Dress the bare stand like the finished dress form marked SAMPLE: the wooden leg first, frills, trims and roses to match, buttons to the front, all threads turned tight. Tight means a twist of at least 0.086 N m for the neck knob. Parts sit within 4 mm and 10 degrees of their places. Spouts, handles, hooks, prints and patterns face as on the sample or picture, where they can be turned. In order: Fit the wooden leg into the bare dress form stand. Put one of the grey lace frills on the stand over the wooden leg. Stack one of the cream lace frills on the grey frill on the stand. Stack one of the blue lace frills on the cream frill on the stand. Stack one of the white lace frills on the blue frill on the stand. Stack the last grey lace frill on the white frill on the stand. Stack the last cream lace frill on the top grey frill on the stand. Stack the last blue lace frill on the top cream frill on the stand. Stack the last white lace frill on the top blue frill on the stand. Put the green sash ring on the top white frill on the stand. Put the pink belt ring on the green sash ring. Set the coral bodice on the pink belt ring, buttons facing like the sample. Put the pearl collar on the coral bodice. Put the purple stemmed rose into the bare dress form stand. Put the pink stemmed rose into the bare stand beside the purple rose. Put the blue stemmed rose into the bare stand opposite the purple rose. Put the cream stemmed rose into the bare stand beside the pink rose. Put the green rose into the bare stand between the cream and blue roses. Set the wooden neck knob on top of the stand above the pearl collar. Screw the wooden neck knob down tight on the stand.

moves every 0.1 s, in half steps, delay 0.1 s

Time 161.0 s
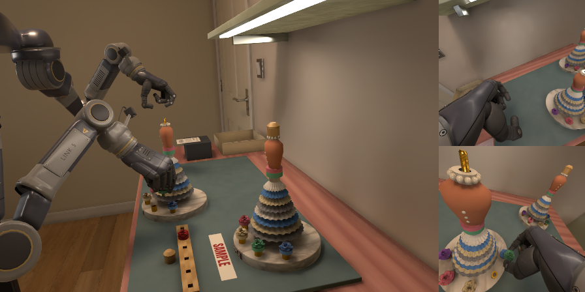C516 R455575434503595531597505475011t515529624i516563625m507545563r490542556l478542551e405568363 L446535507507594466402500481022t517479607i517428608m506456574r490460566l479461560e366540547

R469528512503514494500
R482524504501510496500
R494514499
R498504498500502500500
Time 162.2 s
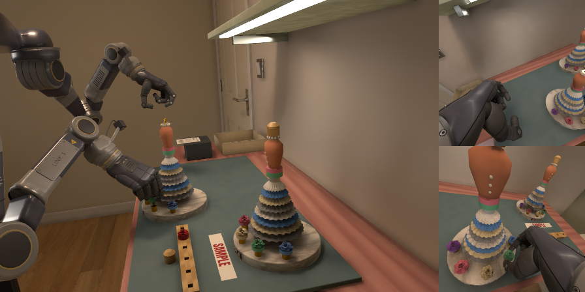C516 R448583438513594532593499464011t515529624i516563625m507545563r490542556l478542551e402568362 L445535507507594466402500481022t517479607i517428608m506456574r490460566l479461560e366540547

R498506498
hold
hold
R500506498
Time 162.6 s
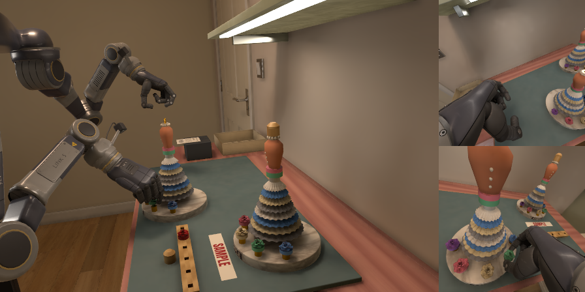C516 R448584438513594532593499464011t515529624i516563625m507545563r490542556l478542551e403568361 L445535507507594466402500481022t517479607i517428608m506456574r490460566l479461560e366540547

R500512498
R498510498
R498502498500498498500t501505499i501494498r500501500
R498498498500498500500t500502500i500498500
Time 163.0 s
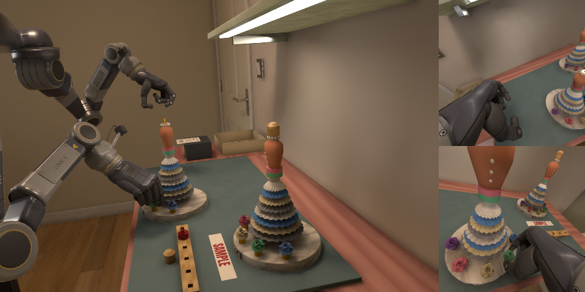C516 R448586438513594532593499464011t515529624i516563625m507545563r490542556l478542551e404567360 L445535507507594466402500481022t517479607i517428608m506456574r490460566l479461560e366540547

R498498498500502500500t500499500i500501500r500499500
Rt500498500i500502500r500499500
Rt500497500i500503500
Rt500496500i500504500
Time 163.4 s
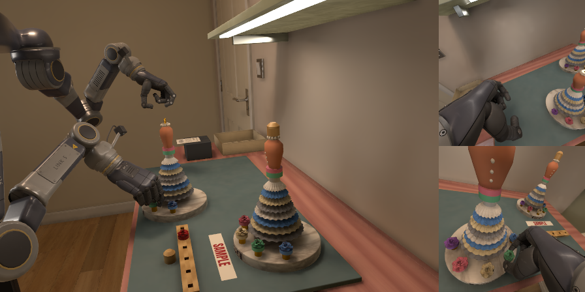C516 R448586438513594531593499464013t515527624i515565625m507545563r490542556l478542551e404567360 L445535507507594466402500481022t517479607i517428608m506456574r490460566l479461560e366540547

Rt500498500i500504500m500499503r500499502l500499501
Rt500498500i500503500m500499506r500499504l501497503
R497498496m500500506r500499507l500499504
R497484492m499500506l500499503
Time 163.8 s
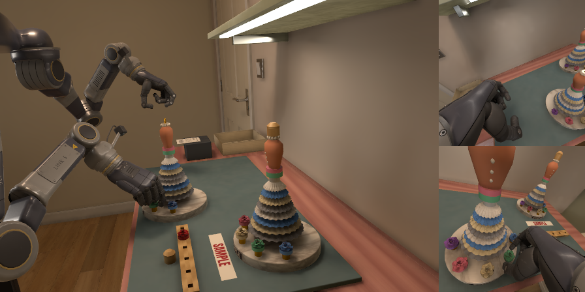C516 R448586438513594531593499464018t515524624i515570625m507544567r490541558l478540552e404567360 L445535507507594466402500481022t517479607i517428608m506456574r490460566l479461560e366540547

R496470488m499499505r500499503l501499505
R494464487500496500500r500500502
R492464487500492500500m500500502r500500502l501500504
R496474488500488498500
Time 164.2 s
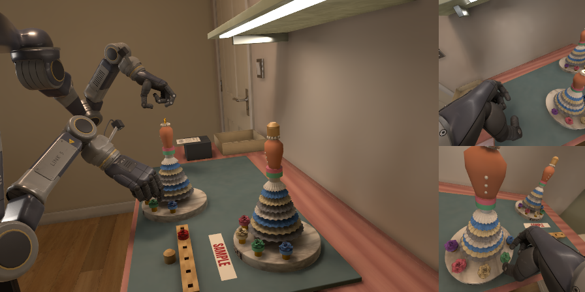C516 R448581436513594531594499465019t515523624i516570625m506543573r490540564l479539558e404568360 L445535507507594466402500481022t517479607i517428608m506456574r490460566l479461560e366540547

R501486490498484498500r500500502
R501492492498486498500
R499492494498488498500
hold
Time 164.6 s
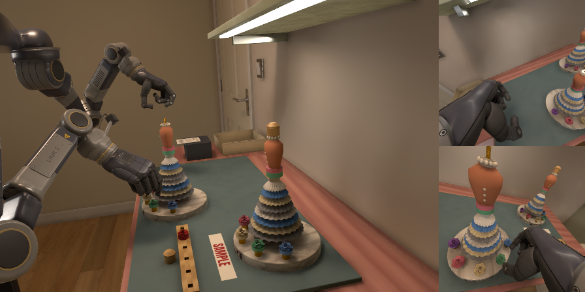C516 R448577435511594531597497474019t515523624i516571625m506544574r490540566l479539560e406565356 L445535507507594466402500481022t517479607i517428608m506456574r490460566l479461560e366540547

hold
hold
Rt500499500i500502500m500500501
Rt500492502i501511502m500501510
Rt500479502i501522502m499514535
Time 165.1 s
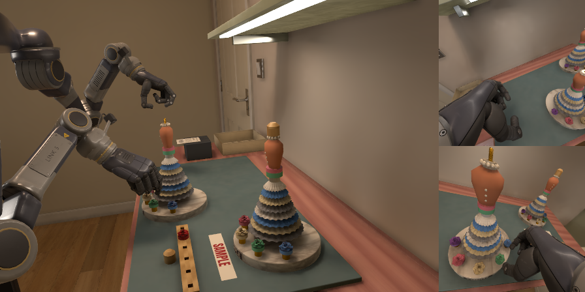C516 R447576434510595531597497477020t515523624i516571625m506544574r490540566l479539560e407565355 L445535507507594466402500481022t517479607i517428608m506456574r490460566l479461560e366540547

Rt500472500i504525500m498537547
Rt500475497i504521497m499557536
Ri507513497m501542515
Rt500493498m502526501
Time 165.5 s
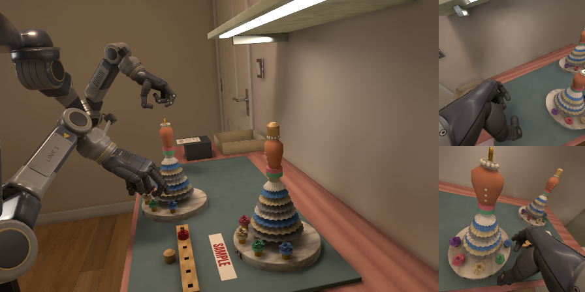C516 R447576434510594531597497477080t515495625i519599626m504579624r490540566l479539560e407565355 L445535507507594466402500481022t517479607i517428608m506456574r490460566l479461560e366540547

Rm502511499
hold
hold
R503498494500492498500t500511501i500493501m500492500
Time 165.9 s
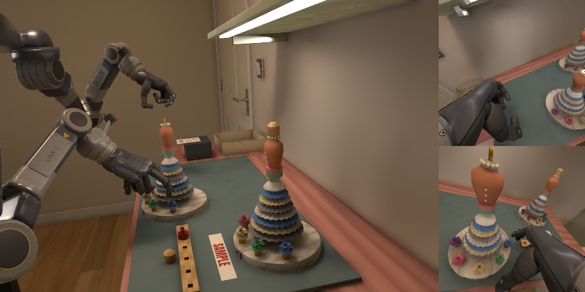C516 R447576434510594531597497477096t515488623i524606624m507606625r490540566l479539560e407565355 L445535507507594466402500481022t517479607i517428608m506456574r490460566l479461560e366540547

R507496489500486498500t500516501i500488501m500488500
R510494482497478496500t500514501i500487500m500488500
R515494480495470497500t500512500i500489500m500488500
R517494477495466497500t500513500i500488500m500488500
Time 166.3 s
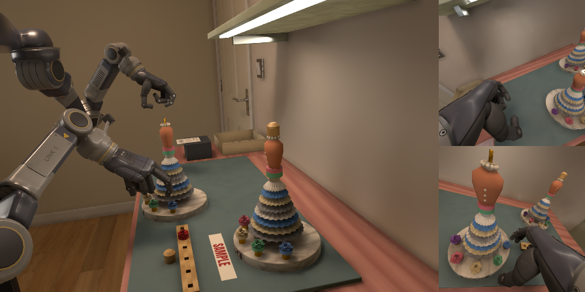C516 R449576433509595531599495487077t515502624i524593625m507595625r490540566l479539560e410561348 L445535507507594466402500481022t517479607i517428608m506456574r490460566l479461560e366540547

R515494476495466497500t500513500i500488500m500488500
R515496476494466497500t500511500i500489500m500488500
R515496476495464495500t500499500i500499500m500499500
R515496476495464495500t500504499i499498499m500498499r500501498l500500499
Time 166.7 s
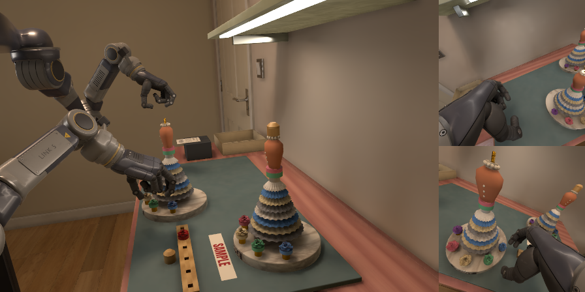C516 R453575427503596528599493514047t515517625i524578625m507579625r490540566l479539560e412549334 L445535507507594466402500481022t517479607i517428608m506456574r490460566l479461560e366540547

R515496476495464497500t500503500i500495500m500495500r499500500l500500499
R515496476495464497500i500495500m500495500l500499500
R515498476495466497500i500497500m500496500r500500501l500500501
R512500474495466497500t500503500i500499500m500499500l500501500
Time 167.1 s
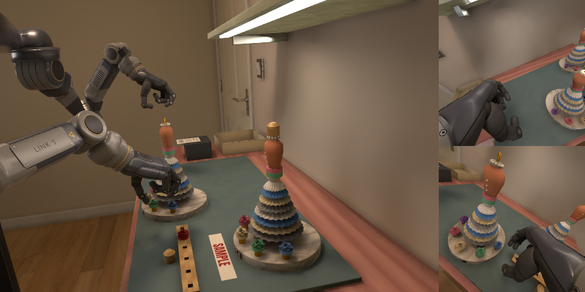C516 R456574422499597525591491541039t515520624i524574625m507575625r490540566l479539559e413533322 L445535507507594466402500481022t517479607i517428608m506456574r490460566l479461560e366540547

R511500474495464497500t500499500i500501500m500501500l500501500
R511500474495464497500t500499500i500499500m500499500e527390480
R509502477497464496500t500499500l500499500e535380493
R507502477497464496500i500499500e542372510 Le502500500
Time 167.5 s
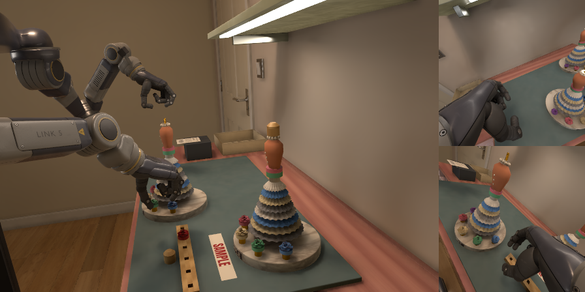C516 R459574416495598520576491565038t515521624i524574625m507574625r490540566l479540560e418512315 L445535507507594466402500481022t517479607i517428608m506456574r490460566l479461560e366540547

R509502477495466497500e548370528
R513502476495474495500e518440514
R509500479497478494500e480518487
R501500482500474498500e473544482
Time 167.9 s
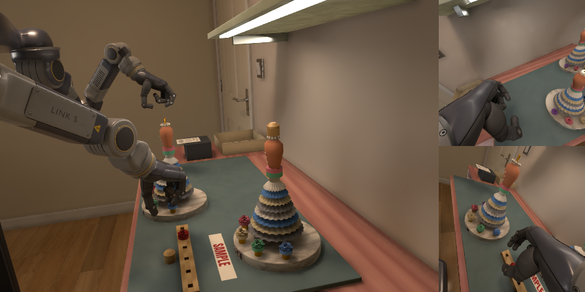C516 R462575411494599515558491581037t515520624i524573625m506573625r490540566l478539560e425489318 L446535507507594466402500480022t517479607i517428608m506456574r490460566l479461560e366541547

R501502478498470498500
R505504475497466496500
R505504475497464494500
R505504475495462495500
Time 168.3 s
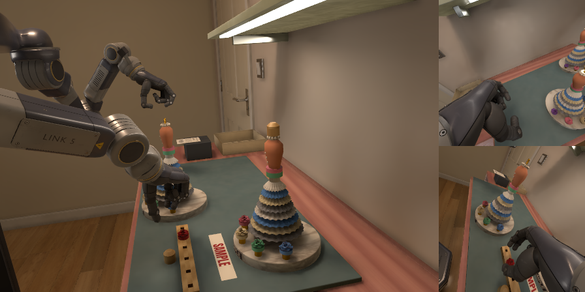C516 R463576406493599512538491592037t515520624i524573625m506573625r490540566l478539560e418500314 L445535507507594467402500481022t517479607i517428608m506456574r490460566l479461560e366541547

R504504473495464495500
R504504473497464494500e507516505
R502506471495464495500 Le496496503
R504508471495464495500
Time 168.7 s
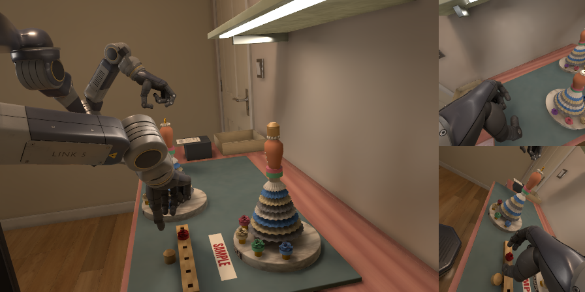C516 R464577400495600508511493599037t515520624i524573625m506573625r490540566l478539560e418507314 L446535507507594466402500481022t517479607i517428608m506456574r490460566l479461560e366541547

R504510473495464495500
R503510475495464495500
R503512477495466495500
R501516482495470495500
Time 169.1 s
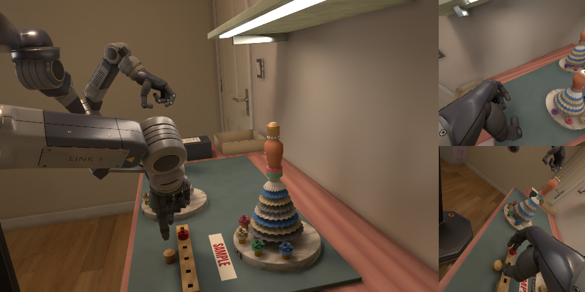C516 R466579393497600503483496598037t515520624i524573625m506573625r490540566l478539560e420509316 L446535507507594467402500480022t517479607i517428608m506456574r490460566l479461560e366540547

R501516490497476496500e520502511
R497512494498484498500
R498506498498492498500
hold
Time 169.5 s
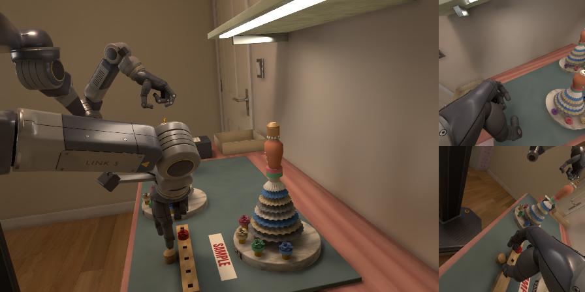C516 R466582391500600501465499594037t515520624i524573625m506573625r490540566l478539560e424510318 L446535507507594466402500480022t517479607i517428608m506456574r490460566l479461560e366540547

hold
R498514500500500500500
R498528502
R498532502
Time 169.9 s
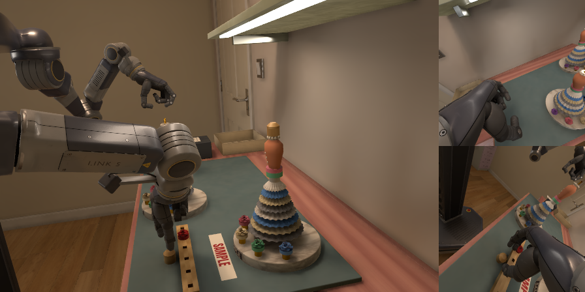C516 R466584391500600500464500593037t515520624i524573625m506573625r490540566l478539560e424511319 L445535507507594467402500481022t517479607i517428608m506456574r490460566l479461560e366540547

R498530500
R498526500500498500500
R498522500500496500500
R498512500e495528505
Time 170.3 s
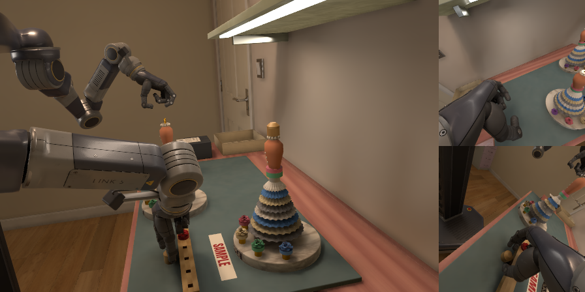C516 R466591391500600500463500593037t515520624i524573625m506573625r490540566l478539560e425515320 L446535507507594467402500481022t517479607i517428608m506456574r490460566l479461560e366540547

Re480548505
Re473564510
Re474566516
Re475566522
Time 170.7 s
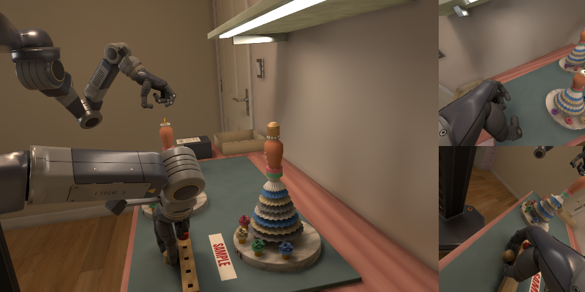C516 R466592391500600500462499593037t515520624i524573625m506573625r490540566l478539560e421525322 L446535507507594467402500481022t517479607i517428608m506456574r490460566l479461560e366540547

Re477564525
Rt500505500i500496500m500496500e482556527
R498500500500502500500e487538520
Rt500505500i500495500m500496500e491518511
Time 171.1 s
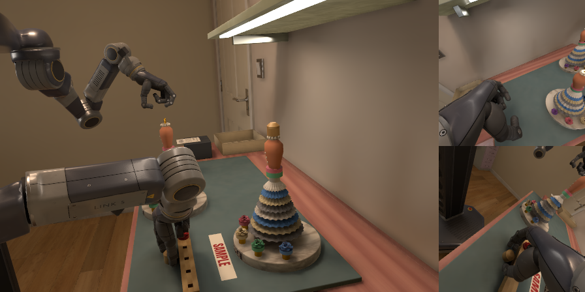C516 R466593391500600501462499593035t515522624i524572625m506572625r490540566l478539560e416539327 L445535507507594466402500480022t517479607i517428608m506456574r490460566l479461560e366540548

Rt500505500i500496500m500496500
Rt500504500i500495500m500496500
Rt500505500i500495500m500496500
Rt500504500i500495500m500496500
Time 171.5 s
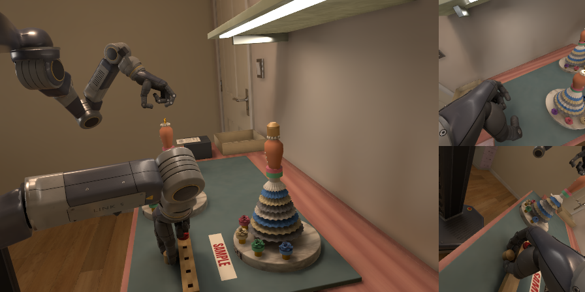C516 R466593391500600501463499593023t515528625i524565625m506566625r490540566l478539560e415541328 L445535507507594466402500481022t517479607i517428608m506456574r490460566l479461560e366540547

Rt500499500i500501500m500496500
R498494500t500503499i500499500m500499500
R498482498500502500500t501509498i499496499m500498499r500500499l501501499
R498468502500506500500t501513496i499494498m500497498r500500497l501500497
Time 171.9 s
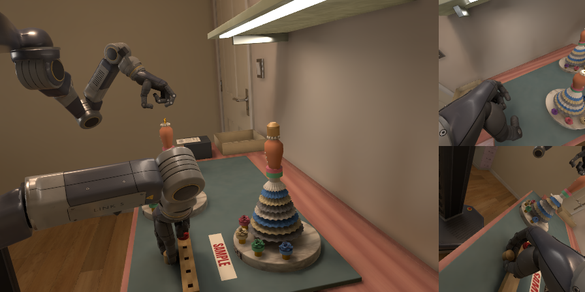C516 R466592391500600500463499593021t515528625i524564626m506563625r490540566l478539560e415541328 L445535507507594466402500481022t517479607i517428608m506456574r490460566l479461560e366540547

R497454510500514498500t501509498i499495499l501500497
R497446523500522498500t501510497i499495498r500500497l501500497
R497438537500528500500m499496499r500500497l501500497
R497432549500534500500r500500497
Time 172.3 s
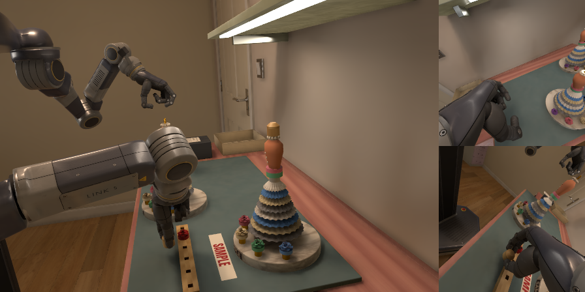C516 R466583394500600500473500596018t515531624i524564626m507564625r490540563l479539556e414540327 L445535507507594467402500481022t517479607i517428608m506456574r490460566l479461560e366540547

R496432555500536500500i499493499r500500497l500500498e520484499
R496432557500536500500r500500497l500500498
R496432557500536500500i499493498m500496498l500501498
R494432559502536500500t500510497r499501498
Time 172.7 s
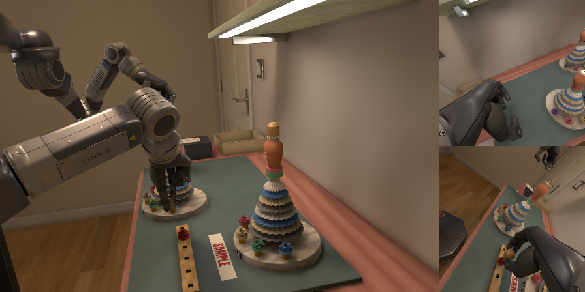C516 R466568405500600500499500600017t515531624i524564626m506563625r491540559l479539553e418537326 L445535507507594466402500480022t517479607i517428608m506456574r490460566l479461560e366540547

R492432560502536500500t500511497l500501499
R492430560500536500500i499493498e559460516
R491428562500536502500t501512497r500501499l500501499e568450523
R491430562502536502500t502512497m500496499e570448535
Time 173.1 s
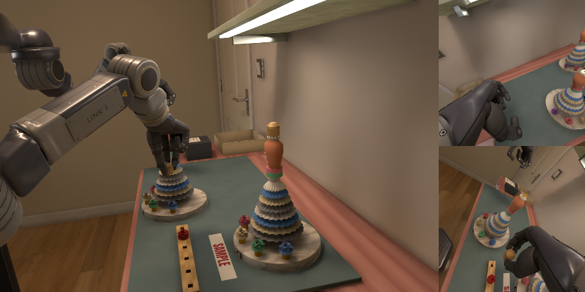C516 R465553419501600499526500597017t514531624i524563625m506563624r490541557l479540552e428531329 L445535507507594467402500480022t517479607i517428608m506456574r490460566l479461560e366540547

R491430562502536500500r500501499l500501499
R489430564500536500500i499492498m500495498r500501499
R485432569500536502500t502513497r500502499
R486436573502536500500
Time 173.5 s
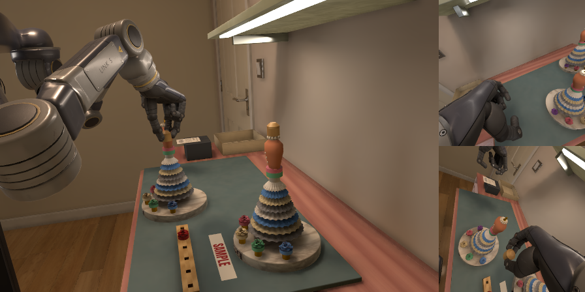C516 R463537433500600500551500586017t515531624i524563625m506563625r490542556l478542551e445517339 L445535507507594467402500481022t517479607i517428608m506456574r490460566l479461560e366540547

R486448575502534500500e557428589
R485464569502528500500t501513496e542440583
R487486552500520500500
R490502532500514500500
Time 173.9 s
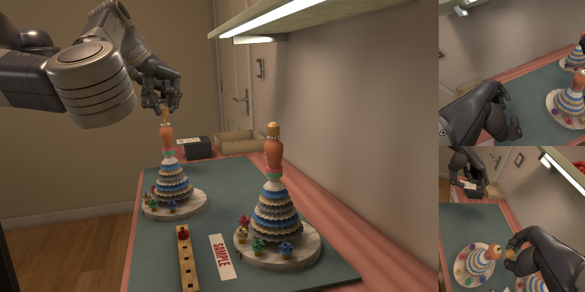C516 R461526449500600500571500571017t515531624i524563626m506563625r490543556l478542551e458502358 L445535508507594466402500480022t517479607i517428608m506456574r490460566l479461560e366540547

R496504513
hold
hold
hold
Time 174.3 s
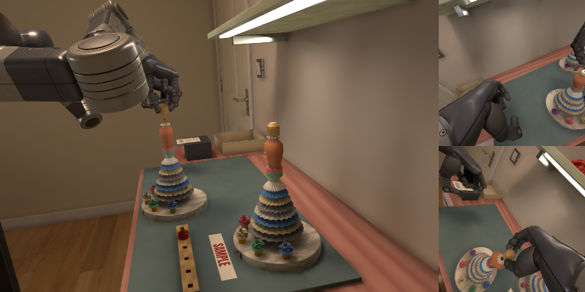C516 R460526454500600500575500566017t515532624i524563626m506563625r490543556l478542551e460500364 L445535508507594466402500481022t517479607i517428608m506456574r490460566l479461560e366540548

hold
R496506499
R494512499
R496514499500502500500
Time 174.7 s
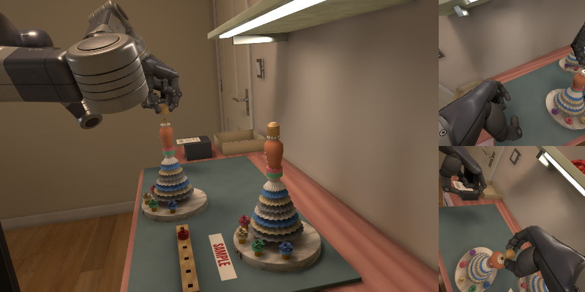C516 R459527454500600500575500566017t515532624i524563626m506563625r490543556l478542551e460501364 L445535507507594466402500481022t517479607i517428608m506456574r490460566l479461560e366540547

R498516498
R498516498i498491497
R498514498
R498510498
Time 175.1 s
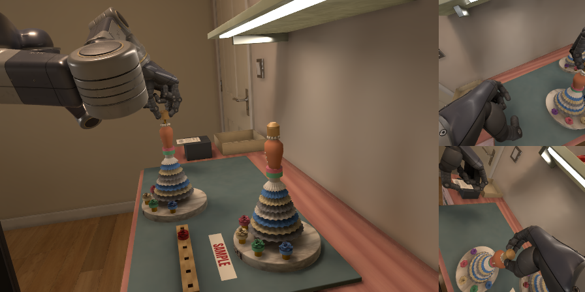C516 R459530454500600500575500566017t514531624i524563626m506563624r490543556l478542551e459503364 L445535507507594466402500481022t517479607i517428608m506456574r490460566l479461560e366540547

hold
hold
R498502500500542502500
R498502502500586502500t503513496i499493498e515442575
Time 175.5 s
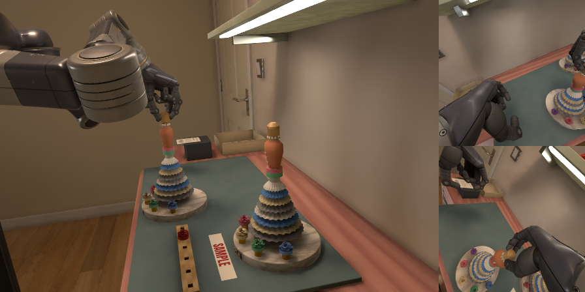C516 R459531454500600500575500566016t514531624i524562625m505563624r490543556l478542551e459504364 L445535507507594466402500481022t517479607i517428608m506456574r490460566l479461560e366540547

R498502502498602500500e509392590
R498502502498604500500e493372592
R498502502500606500500e477380594
R500500502500598498500e472410585
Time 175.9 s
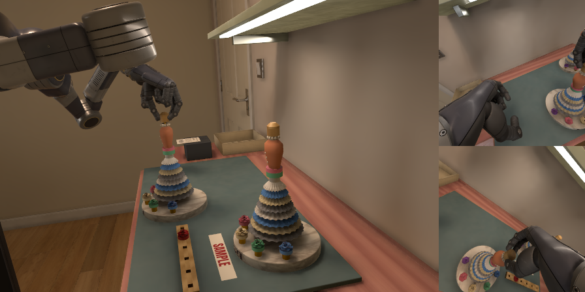C516 R459532454499600500600501501016t514531624i524562625m505563624r490543556l478542551e461484381 L445535507507594466402500481022t517479607i517428608m506456574r490460566l479461560e366540547

R500500502500562498500
R500500500500522500500
R500500500t505513496i498493498
hold
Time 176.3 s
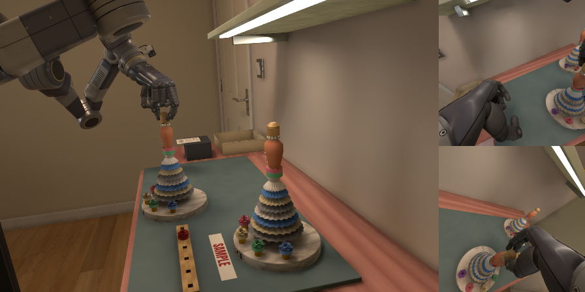C516 R460531454500600500589500455016t513532624i524562625m505563624r490543556l478542551e457473393 L445535508507594466402500481022t517479607i517428608m506456574r490460566l479461560e366540547

Rt504510498i499495499m501496499
Rt501503499i500498499m500499499
R500500500500498500500t499499500i501500500m500501500
R500500502500496500500t499498500i500502500m500502500
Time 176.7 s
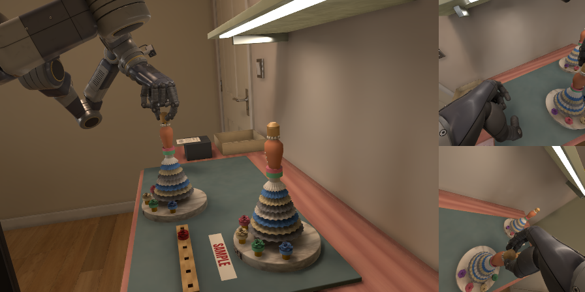C516 R460531454500600500589500455017t514531624i524562625m506563624r490543556l478542551e457473393 L445535507507594466402500481022t517479607i517428608m506456574r490460566l479461560e366540547

R500500500502496500500t500497500i500503500m500503500
R497498496502496500500t500496500i500505500m500504500e499492492
R497496492500490500500t501493500i500507500m500507500r500498504l500499504
R497498492500458500500l500499503
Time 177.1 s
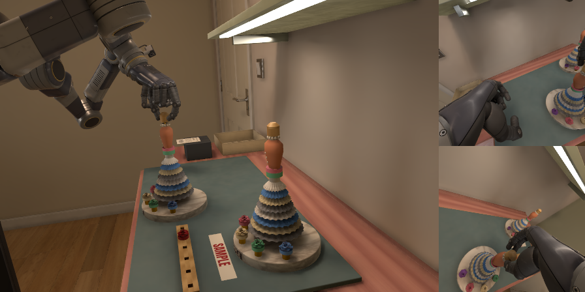C516 R460532455500600500591500458024t513527624i524565625m505567624r490543556l478542551e457472392 L446535508507594466402500480022t517479607i517428608m506456574r490460566l479461560e366540547

R497500494500422500500t501497500i499504500m501502500r500498506l501498505e504498425
R499498494500408500500t501499500l500500503
R499498494500406500500r500500504l500500503e498516397
R497500496500404500500m500500501r500500502l500500502
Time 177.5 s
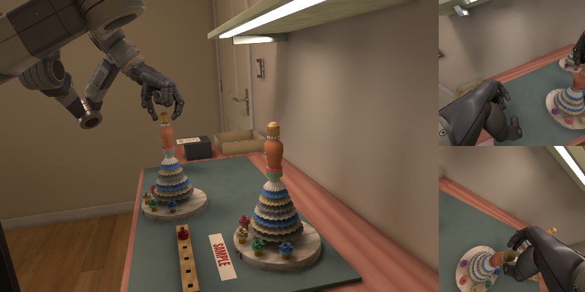C516 R460531454500600500600500506035t514522624i524571625m506572625r490540562l478540556e457472378 L445535508507594466402500481022t517479607i517428608m506456574r490460566l479461560e366540547

R498498498502404500500r500500502e490544400
R498498498502408500500r500500502l500500501
R499498496500412500500l500500501
R500500498500414500500
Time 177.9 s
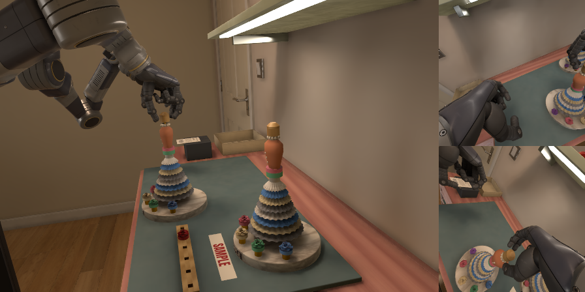C516 R460531454500600500571500571035t515522624i523572625m506572625r490541565l478540558e455481357 L445535507507594466402500481022t517479607i517428608m506456574r490460566l479461560e366540547

R500500498502414500500e497562476
R500500498500412500500l501499501
R500498498500410500500
R498500500500406500500e518550542
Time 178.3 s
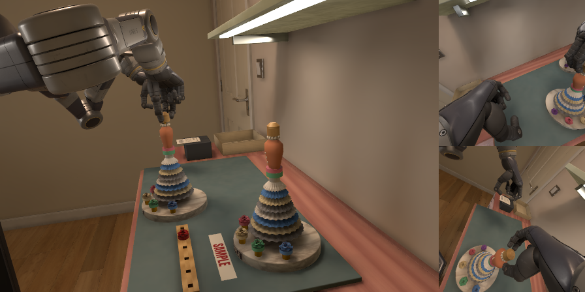C516 R460531453500600500513500599035t515522624i523572625m506572626r490541566l478540559e455494351 L445535507507594466402500481022t517479607i517428608m506456574r490460566l479461560e366540548

R498500498500404500500
R498500498500404498500e520520570
R498500500502404498500
R498500500500424500500t500505500i500496500m500495500e513498567
